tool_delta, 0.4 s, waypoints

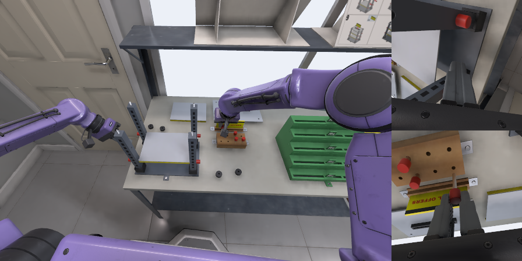R 125 539 465, 2 94 34, -100 0 4, 14. L -280 533 359, 57 82 -2, -82 57 3, 0. Base. Head 6 52. Camera 650, 0 78 62, 100 0 0

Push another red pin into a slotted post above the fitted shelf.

R505507489476507517486 L500500500 B500500500
